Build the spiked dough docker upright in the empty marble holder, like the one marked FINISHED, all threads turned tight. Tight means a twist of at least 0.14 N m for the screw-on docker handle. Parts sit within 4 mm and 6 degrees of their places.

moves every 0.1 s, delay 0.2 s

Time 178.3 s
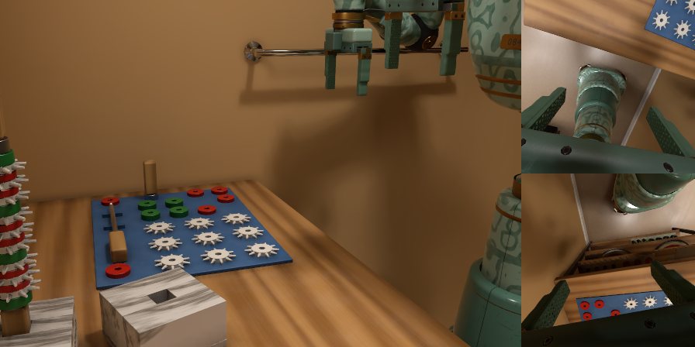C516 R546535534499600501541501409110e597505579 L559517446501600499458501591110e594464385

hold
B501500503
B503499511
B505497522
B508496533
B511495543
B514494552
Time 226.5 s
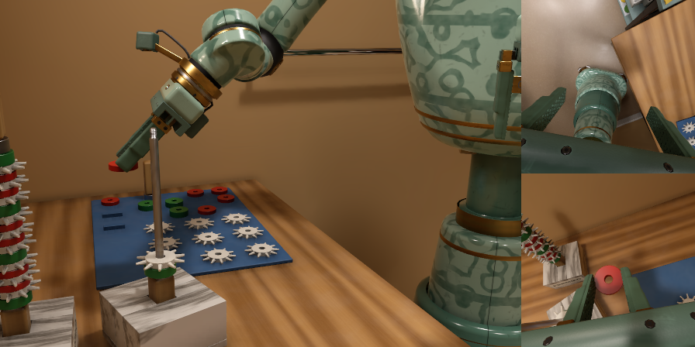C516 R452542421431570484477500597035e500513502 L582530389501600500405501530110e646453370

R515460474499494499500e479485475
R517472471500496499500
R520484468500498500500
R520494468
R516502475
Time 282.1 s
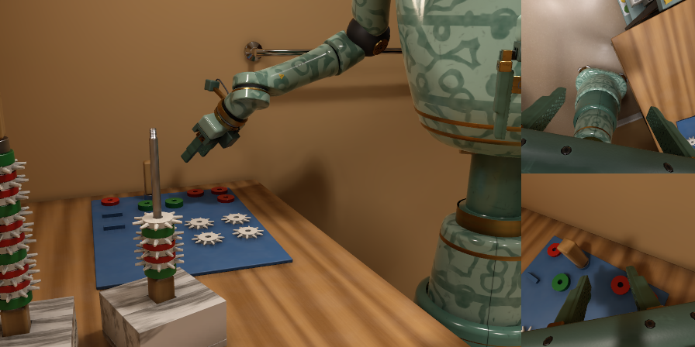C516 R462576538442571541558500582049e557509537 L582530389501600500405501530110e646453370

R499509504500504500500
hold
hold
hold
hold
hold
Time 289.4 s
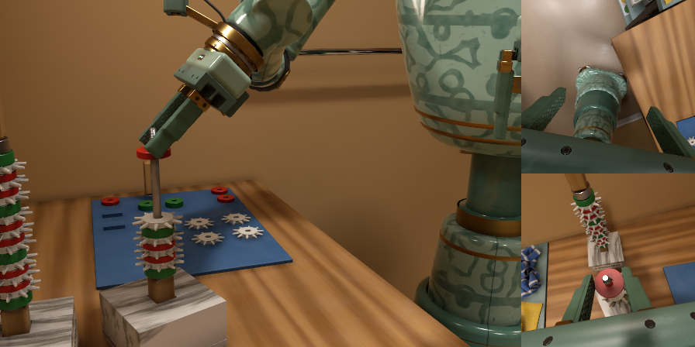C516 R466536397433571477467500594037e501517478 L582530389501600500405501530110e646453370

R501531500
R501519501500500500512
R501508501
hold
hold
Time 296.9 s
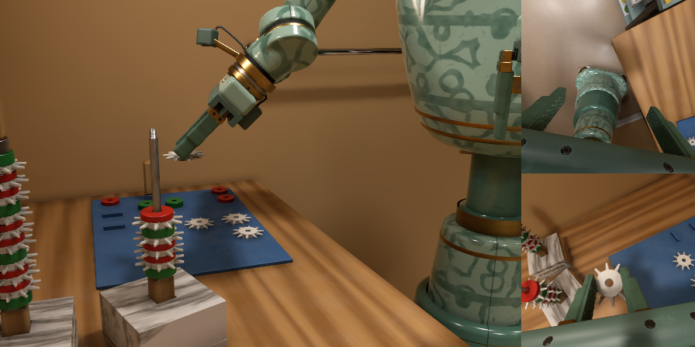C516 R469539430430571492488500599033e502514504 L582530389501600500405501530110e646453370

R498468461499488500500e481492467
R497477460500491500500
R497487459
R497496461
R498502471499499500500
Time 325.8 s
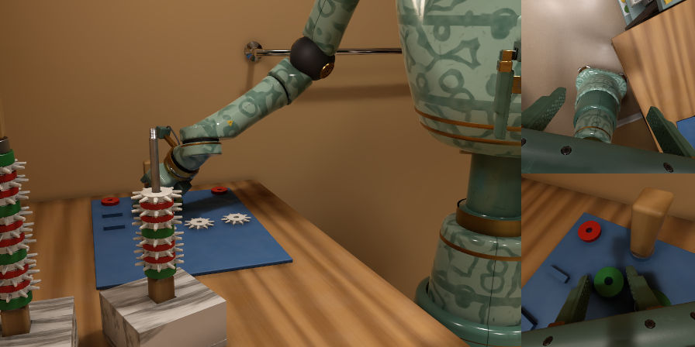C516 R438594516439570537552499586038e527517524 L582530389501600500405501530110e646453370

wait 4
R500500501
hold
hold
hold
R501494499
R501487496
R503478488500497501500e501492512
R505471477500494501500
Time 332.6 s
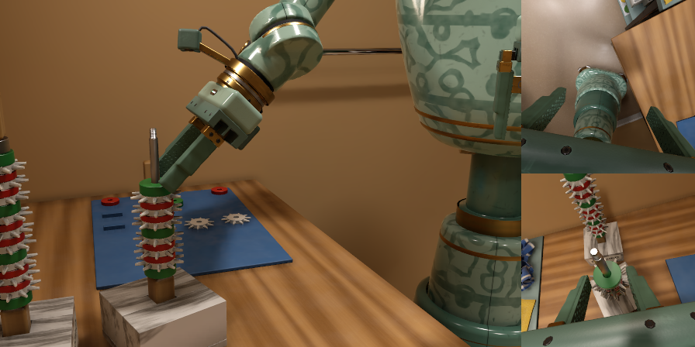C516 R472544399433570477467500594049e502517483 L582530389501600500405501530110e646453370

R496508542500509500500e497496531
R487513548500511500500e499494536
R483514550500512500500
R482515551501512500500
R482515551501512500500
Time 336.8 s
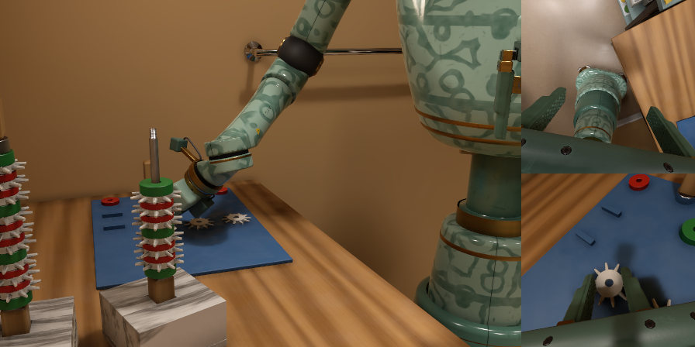C516 R449593486434570527538500592035e521516522 L582530389501600500405501530110e646453370

R501476489500497500500
R504468480500494500500
R505464470500492500500e488490505
R506463463500490500500e483491501
R507463460500488500500e482493498
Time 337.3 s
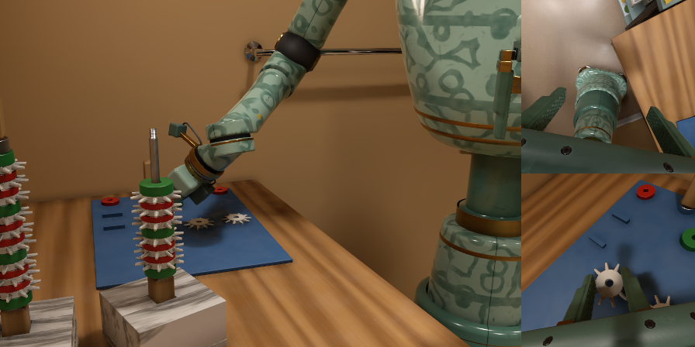C516 R450584481433571524534500594035e519514525 L582530389501600500405501530110e646453370

R507463459500487500500e482493495
R507463459500488500500e480493491
R507463460500488500500e479494488
R507463459500488500500e477494486
R507463459500488500500e476493483
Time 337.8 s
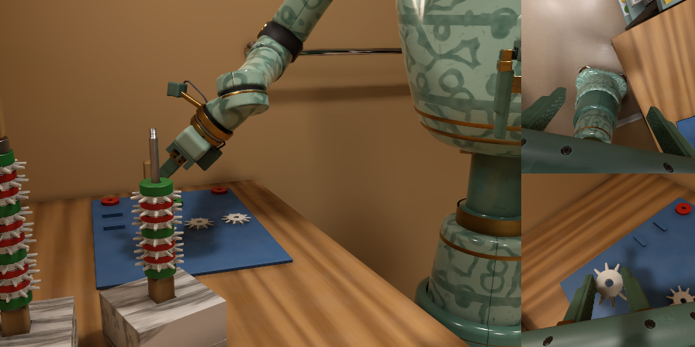C516 R455561457430571507510500599035e507509522 L582530389501600500405501530110e646453370

R508463459500488500500e476493480
R508463460500488499500e476492477
R508463459499488499500e476491475
R509463459499488500500
R509463459500488500500
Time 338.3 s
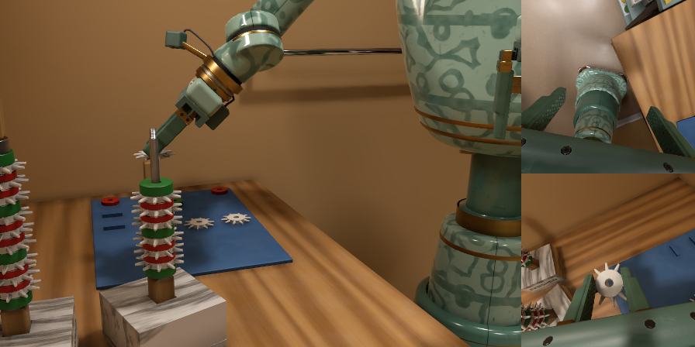C516 R458543437430571493490499599035e496505513 L582530389501600500405501530110e646453370

R508465459500488500500
R509472458499490500500
R510480458499493499500e491499460
R509489460
R508497463
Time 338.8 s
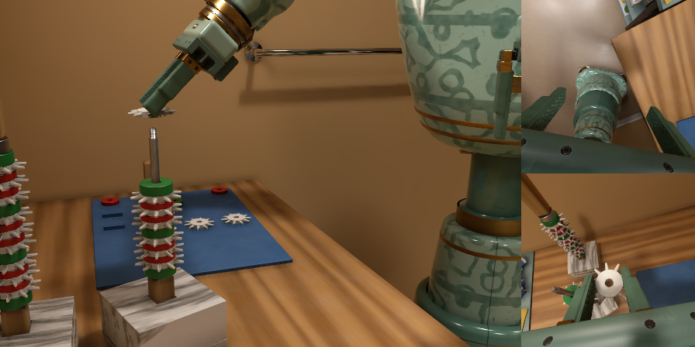C516 R463523412433571478468499595035e485501491 L582530389501600500405501530110e646453370

R507503472
R505506482
R502506491
R501504498
R500502500
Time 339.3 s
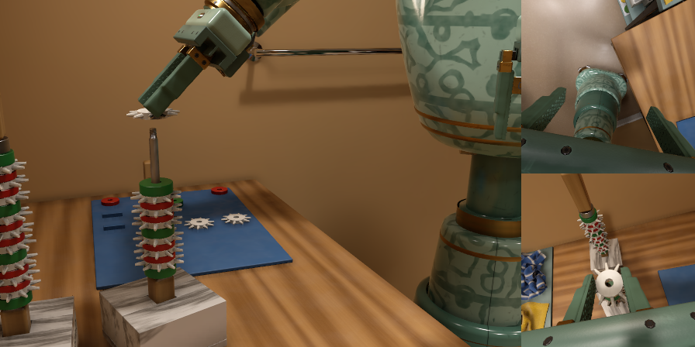C516 R466523398434571477467500594035e487504478 L582530389501600500405501530110e646453370

hold
hold
hold
hold
R500501500
R500504500
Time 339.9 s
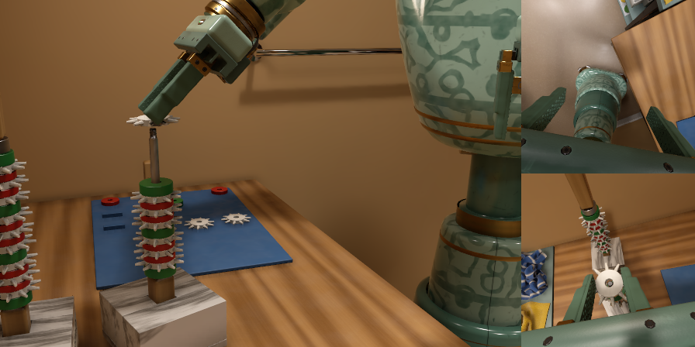C516 R466524397434571477467500594035e488505478 L582530389501600500405501530110e646453370

R500507500
R500511501
R500516501
R500525500e510510506
R501532500e512512506
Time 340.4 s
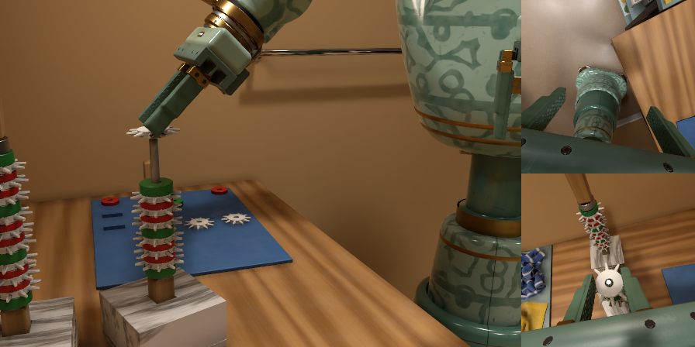C516 R466529397434571477467500594035e490507478 L582530389501600500405501530110e646453370

R501527501
R501518501500499500522
hold
R501501500500500500500
hold
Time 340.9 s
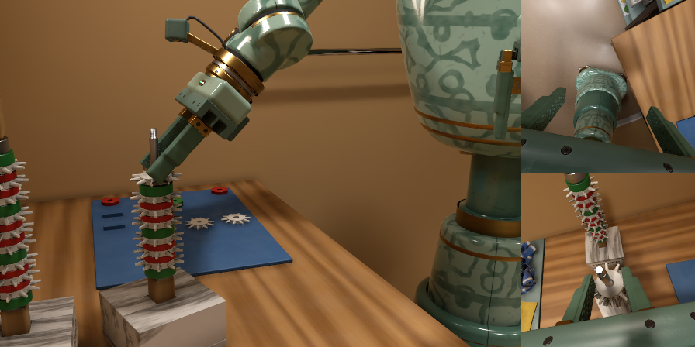C516 R466542397434571476466500594053e495513481 L582530389501600500405501530110e646453370

hold
hold
R505498503
R512496506
R519495512500501500500
R523494519500503500492
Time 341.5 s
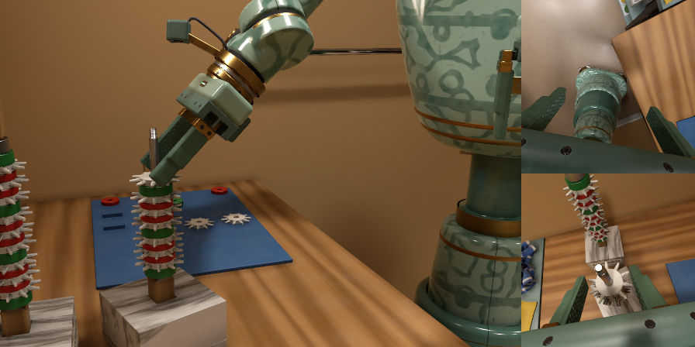C516 R468541397434571476466500594057e495513482 L582530389501600500405501530110e646453370

R517496531500506500500e494494517
R509499543500510500500e491490525
R502501551500512500500e491488531
R498503555501513500500e491485534
R497504556501514500500e491482534
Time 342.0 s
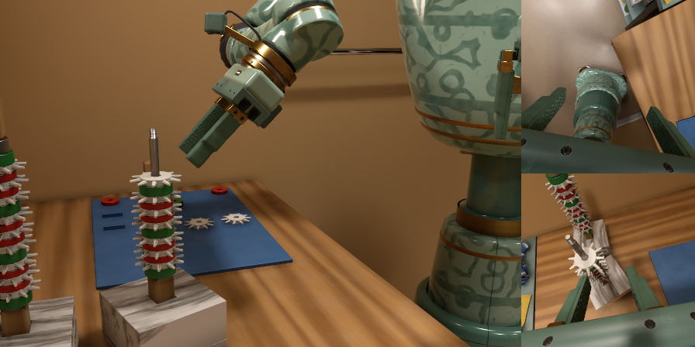C516 R477540413432571483477500597049e492509493 L582530389501600500405501530110e646453370

R497503556501515501500
R497503556501515501500
R497503557501514500500
R497503557501514500500e501477537
R497502557500515501500e504477537
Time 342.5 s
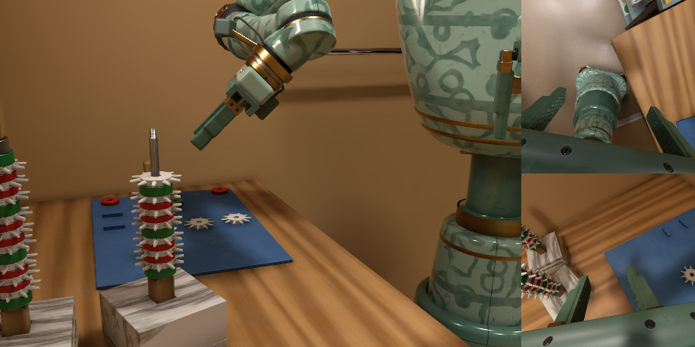C516 R476541443429571501502500600049e490499513 L582530389501600500405501530110e646453370

R497502556501515501500e510480538
R497503557501514500500e520482540
R498503557501514501500e528484543
R498502557501514501500
R498502556501514501500e552496540
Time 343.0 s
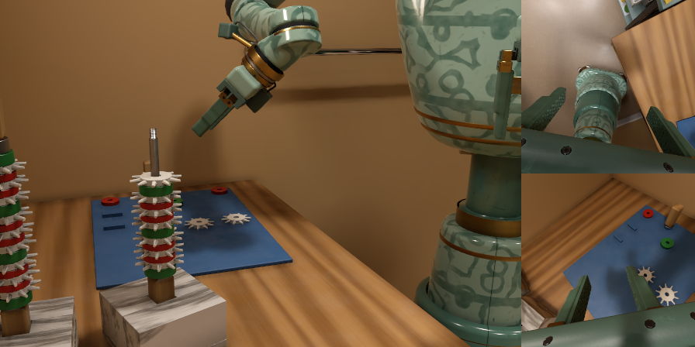C516 R475543473432571519527500596049e500489535 L582530389501600500405501530110e646453370

R498502556501514501500e568504536
R499502556501514501500e575508527
R500503556501514501500e576510517
R500503556501513501500e571510506
R499503555500513501500e565511497
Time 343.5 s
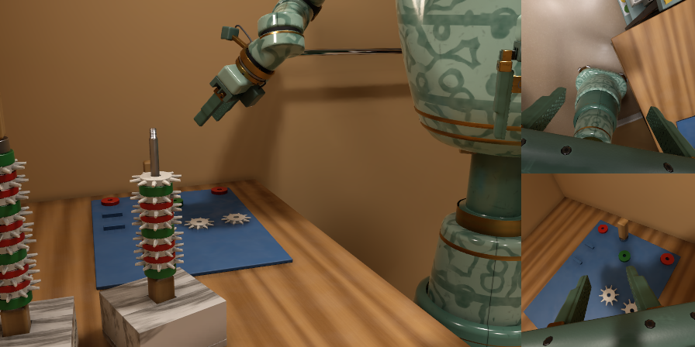C516 R474545503439571536550500586049e535491551 L582530389501600500405501530110e646453370

R500506553500514501500e556517487
R501513548501514500500e546524479
R501525539501513500500e535533469
R502535530501513500500e525538462
R503543524501513500500e511533466
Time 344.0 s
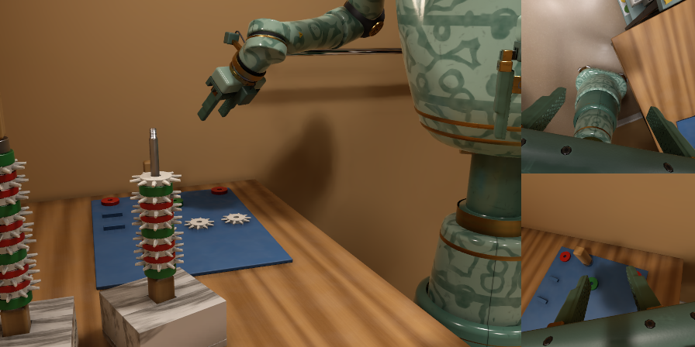C516 R474550530450571550570500571049e562502543 L582530389501600500405501530110e646453370

R503548521500513500500e500525473
R502548519500513501500e493520479
R502544517500512501500e489517482
R502533512500509500500e490512486
R502522508500506500500e493508490
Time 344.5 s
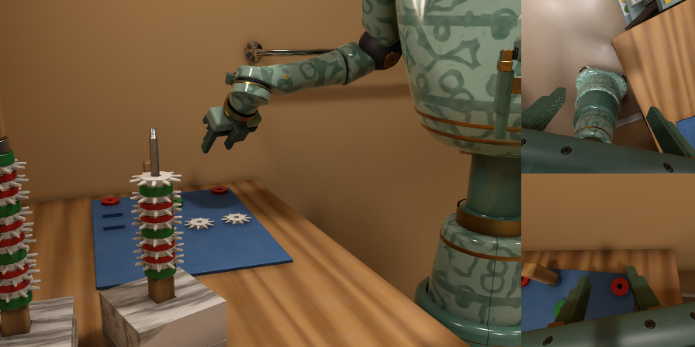C516 R475574542463571560585500552049e561515529 L582530389501600500405501530110e646453370

R501511504e496504495
R501503501
hold
hold
R500505499
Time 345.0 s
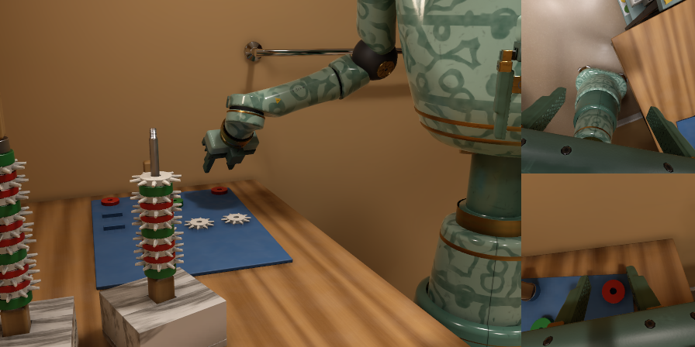C516 R475582545467571563589500546049e560517526 L582530389501600500405501530110e646453370

R500510499
R500515498
R500519498
R500519498
R501516500
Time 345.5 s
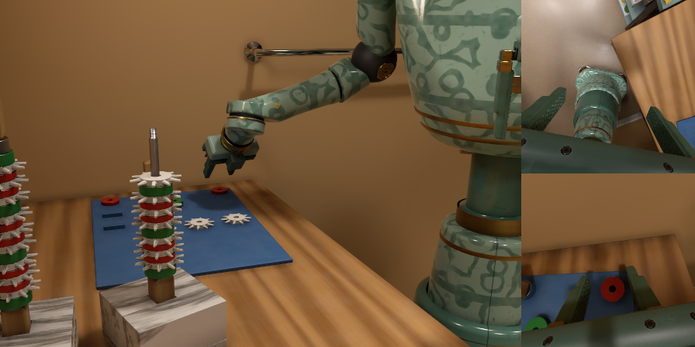C516 R475587545468571563589500546049e558519523 L582530389501600500405501530110e646453370

R501512500
R501507500
R500503500
hold
hold
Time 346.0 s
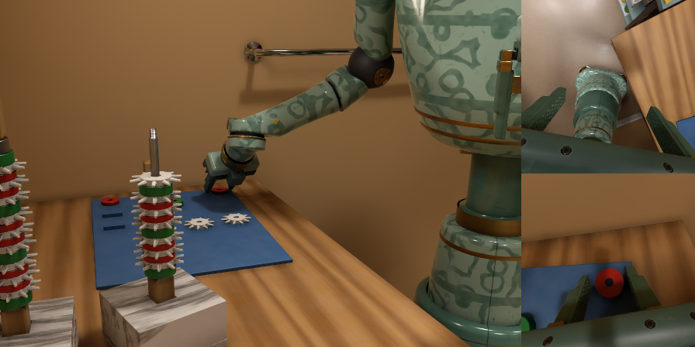C516 R475594545468571563589500546049e557521521 L582530389501600500405501530110e646453370

R501500500500500499460
R501500500500500499460
R500499500500500500460
R500499500500500500490
R500500501500500500490
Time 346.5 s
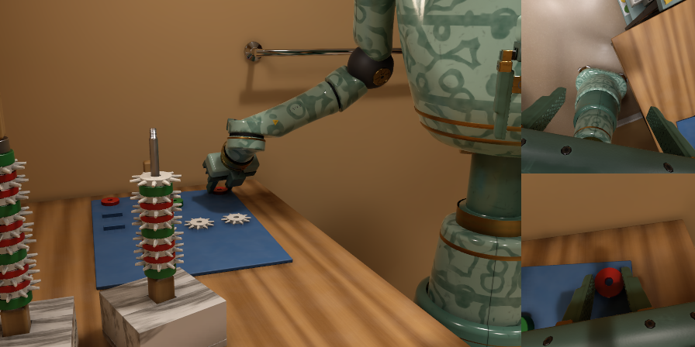C516 R475594544468571563589500546036e556521521 L582530389501600500405501530110e646453370

R500500500500500500490
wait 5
R500494499
R499487497500499500500
R495479489500496500500e504495508
R491473478500492500500e503495509
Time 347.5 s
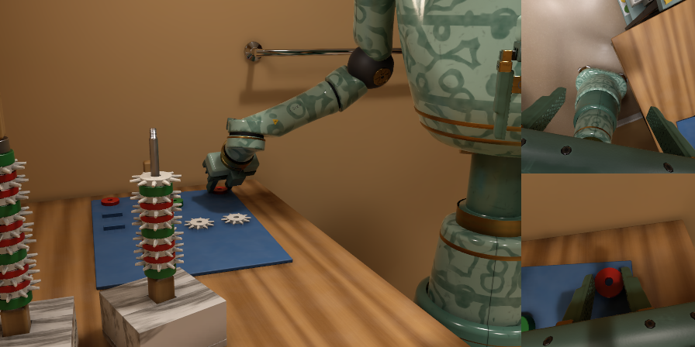C516 R475593544468571563589500546036e557521521 L582530389501600500405501530110e646453370

R486472467500488500500e501496506
R483473460500485500500e498498503
R481473456500483500500e495499503
R481473455500483501500e491500503
R481473455500483501500e488500503
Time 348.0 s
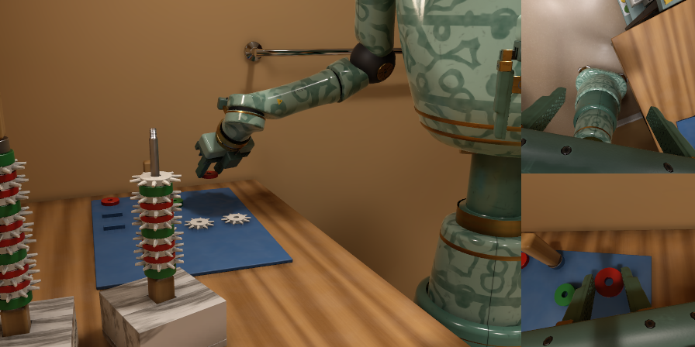C516 R469579530457571556579499561036e558519524 L582530389501600500405501530110e646453370

R482473455499483500500e485500502
R481473455499483500500e481500502
R482474454500483500500e478501501
R485474455500483500500e478501500
R488474456499483500500e478500500
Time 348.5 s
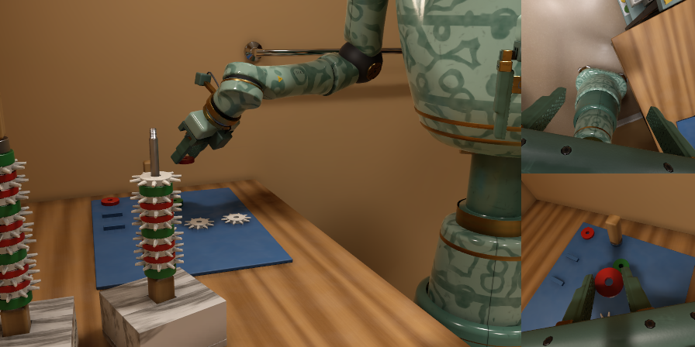C516 R458563503440571538553500585036e548519526 L582530389501600500405501530110e646453370

R496474457499484500500e481499500
R504474456500484500500
R509473454500483500500
R511473453499483500500
R511473453499483500500e477500494
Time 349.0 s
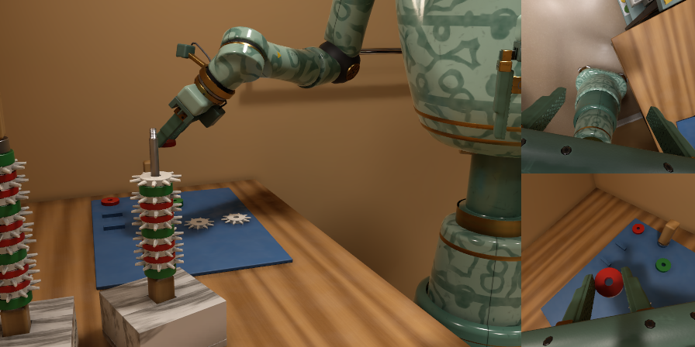C516 R456548478431571517524500597036e538519525 L582530389501600500405501530110e646453370

R512473453499483500500e472499492
R512473453500483500500
R512473453500483500500
R513473452499483499500
R513474452499483499500e465497475
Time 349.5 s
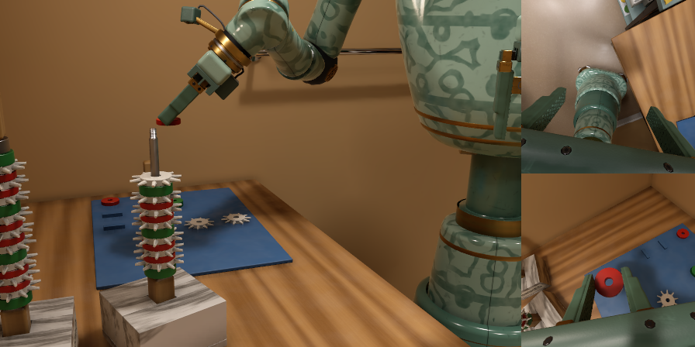C516 R462535455429570497495500600036e526519521 L582530389501600500405501530110e646453370

R510478453499486500500e465496470
R507484454499490500500e469497465
R503491455500494500500
R500496456
R499498456
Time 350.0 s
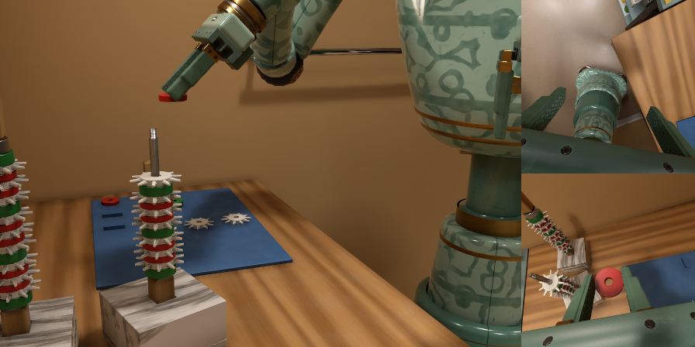C516 R468522427433570477468500595036e505518501 L582530389501600500405501530110e646453370

R499499457
R499500459
R499501462e502500465
R500503471
R500505482
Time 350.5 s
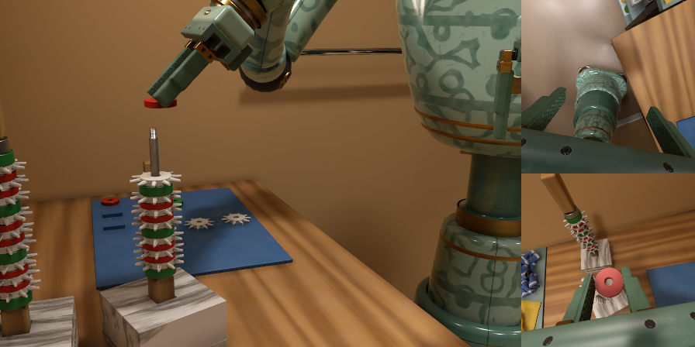C516 R467522404433571477467499594036e502518478 L582530389501600500405501530110e646453370

R500506492
R500505498499500500500
hold
hold
hold
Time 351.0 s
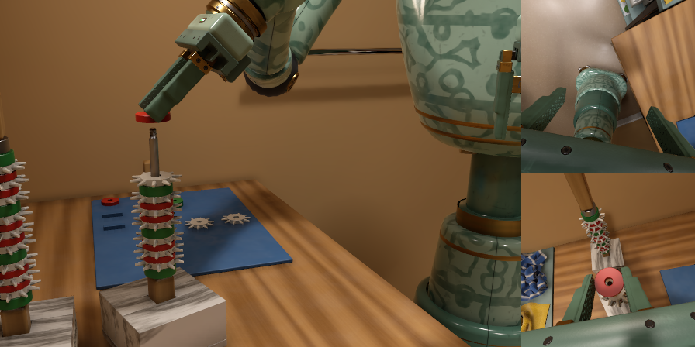C516 R467524397433570477467500594036e505519474 L582530389501600500405501530110e646453370

R500500500
R500501500
R500503499
R500506499
R500510500
R500515501
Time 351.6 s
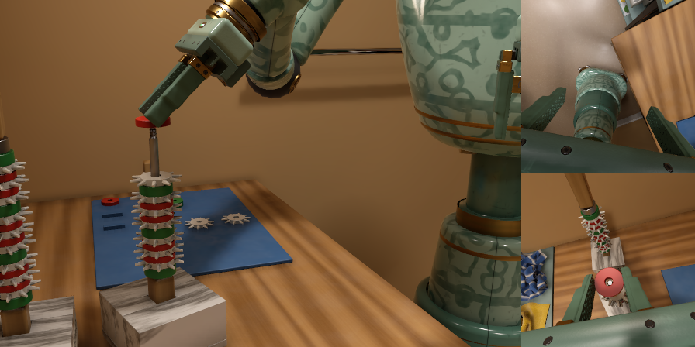C516 R467526396433570476467500594036e506520474 L582530389501600500405501530110e646453370

R500522501
R500528501
R501524501
R501515500500500500513
R501507500
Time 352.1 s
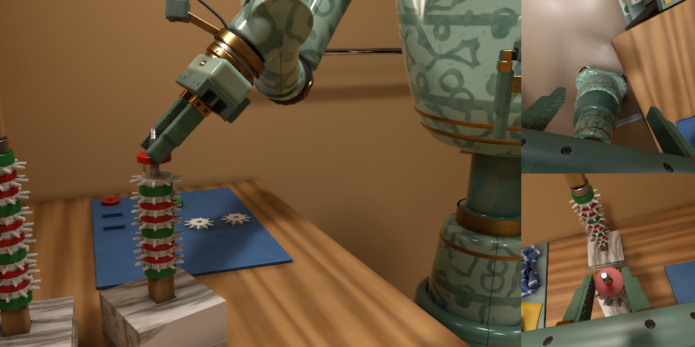C516 R466537397433571477467500594036e511523477 L582530389501600500405501530110e646453370

hold
hold
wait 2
R506497502e497500503
R512496506
R519497512
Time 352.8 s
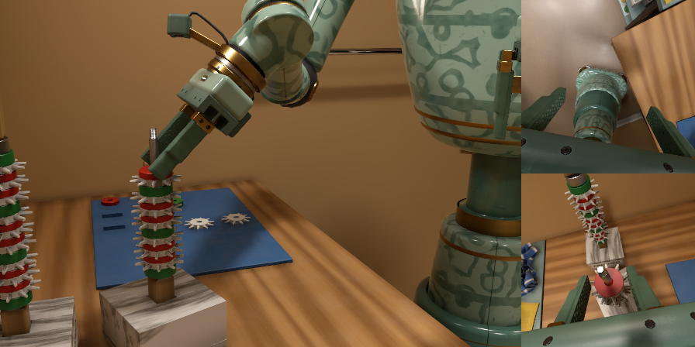C516 R467540397433571477467500594049e513524478 L582530389501600500405501530110e646453370

R523499519500500500508
R516506530
R506514539
R498520545e506496550
R495523547e507491553
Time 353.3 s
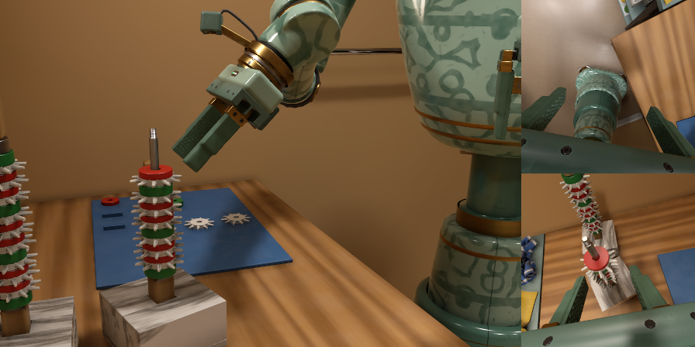C516 R476541407433570476467500594057e516525492 L582530389501600500405501530110e646453370

R494524548500501500500e511489551
R494524548500503500500e515487547
R495523549501507500500e519488540
R494524550501511500500e522490532
R494524550500514501500e523492526
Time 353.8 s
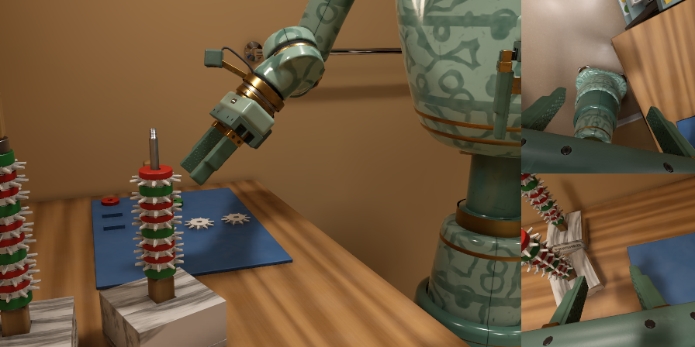C516 R474552430433571477468501595057e521520515 L582530389501600500405501530110e646453370

R494524551500515501500
R495524552501516500500
R495524551501516500500
R495524551501517500500
R495523550501517500500
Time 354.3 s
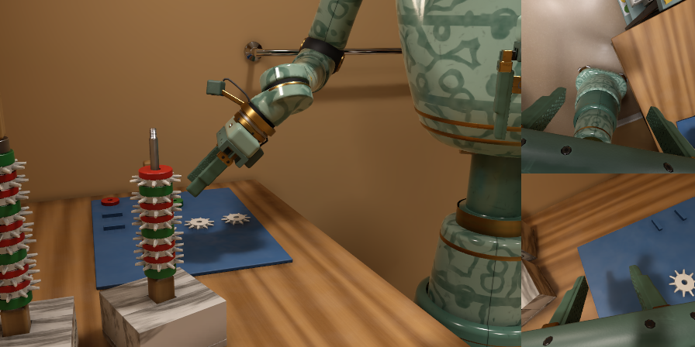C516 R470567461429571497496501600057e536515530 L582530389501600500405501530110e646453370

R496522548500515500500
R497522546500514500500e510496506
R497516535501511500500e505498503
R498510522501507500500e503499501
R499504510500504500500
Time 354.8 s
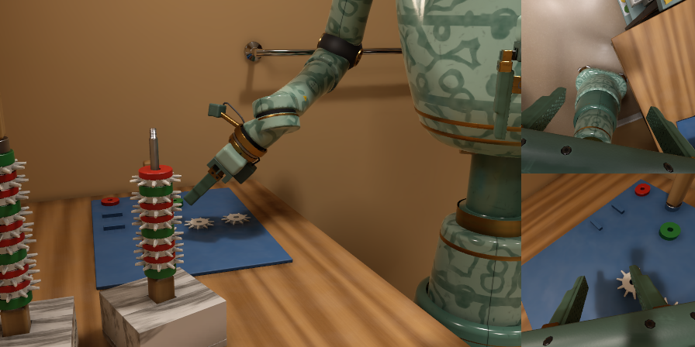C516 R468579485431571515522501597057e543513533 L582530389501600500405501530110e646453370

R500501503
hold
hold
R501504500
R501510501
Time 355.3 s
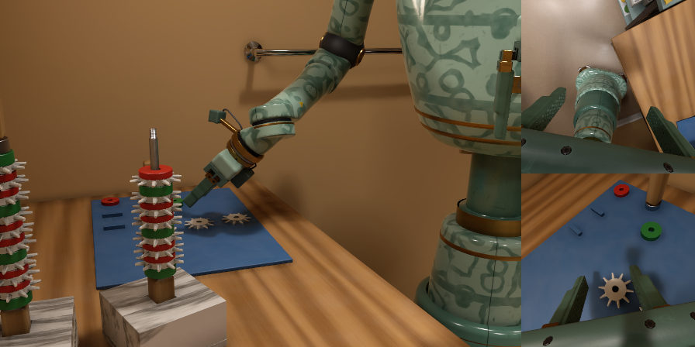C516 R468582491432571521529500596057e544513534 L582530389501600500405501530110e646453370

R502516501
R502519501500501500500
R501518501
R501516500
R501512500
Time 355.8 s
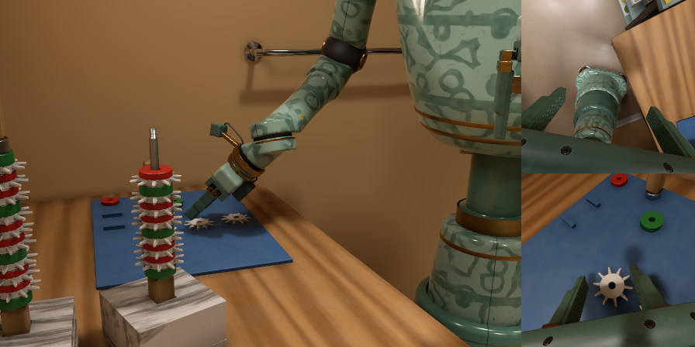C516 R468590492433571521530500595057e545516530 L582530389501600500405501530110e646453370

R500507500
hold
hold
R500500500500500500460
R500500501500500500460
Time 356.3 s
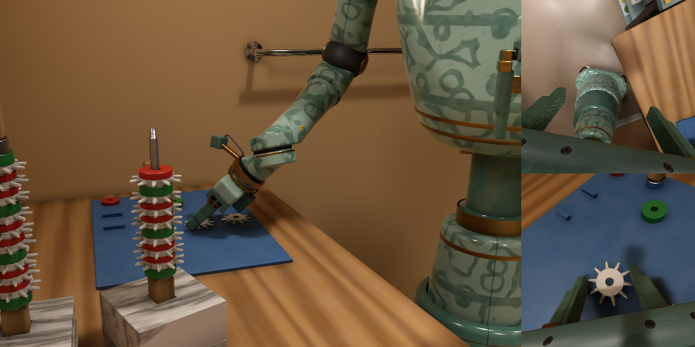C516 R468594491433571521530500595057e545517528 L582530389501600500405501530110e646453370

R501500501500500500462
hold
hold
hold
R500495499
R500487496500499500500
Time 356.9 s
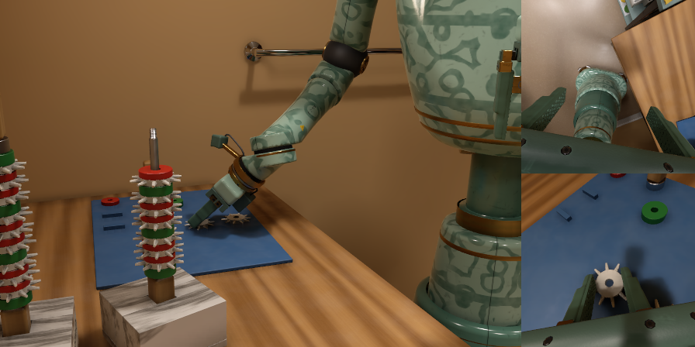C516 R468593491432570521530500595035e545517528 L582530389501600500405501530110e646453370

R499476487500495500500
R499468477500491500500e491492510
R499464467500488500500e486493508
R499463460500485500500e483495505
R499464457500483500500e480496502
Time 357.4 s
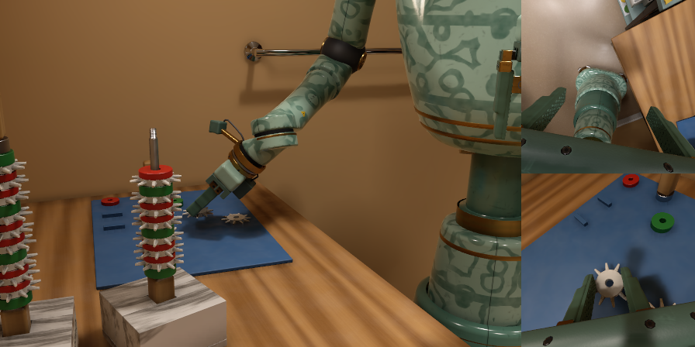C516 R468584486431571516523500597035e543515531 L582530389501600500405501530110e646453370

R499464456500483500500e477496499
R499463456500483500500e473497497
R499463456499483500500e470497494
R499464455499483500500e468497491
R500463456500484500500e465497486
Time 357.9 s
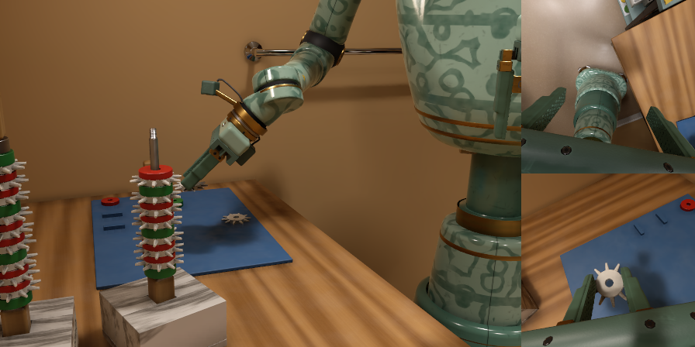C516 R468561460430571493489499599035e528512532 L582530389501600500405501530110e646453370

R500463457500488500500e464500479
R500464458499492500500e464502471
R500464458500495500500e464502464
R500464458500498499500e463500456
R499464459e463497452
